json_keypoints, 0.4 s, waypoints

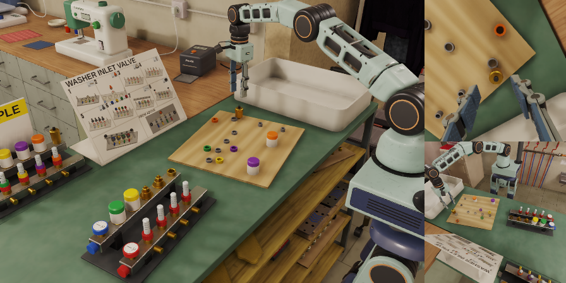R 685 -201 137, 0 1 -100, 96 -29 -1, 52. Base. Camera -136 960 765, 54 -66 -52, -78 -63 -1
{"arm": {"points": [685.5, -201.3, 256.9, 650.4, -190.0, 137.1, 719.4, -211.2, 136.6]}, "base": [0.0, 0.0, 0.000]}

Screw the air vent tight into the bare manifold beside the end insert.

{"arm": {"points": [683.4, -207.3, 171.2, 651.3, -196.9, 51.4, 714.5, -216.4, 51.1]}}
